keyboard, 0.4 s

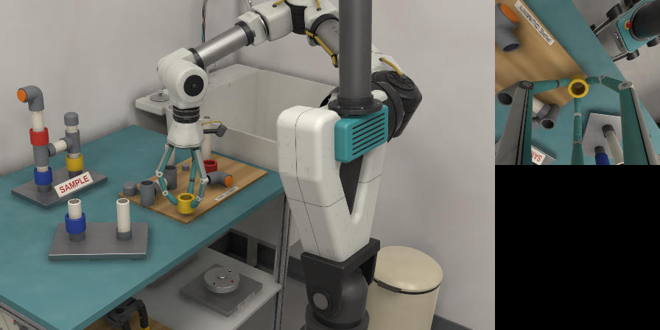R -111 713 1313, 0 100 0, -26 0 -97, 35, tips 0 -23 198, 21 12 199, -21 12 199. Base. Camera 759, 2 43 90, 100 -5 0

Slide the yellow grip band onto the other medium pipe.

> a39 r63 s40 q2 x15
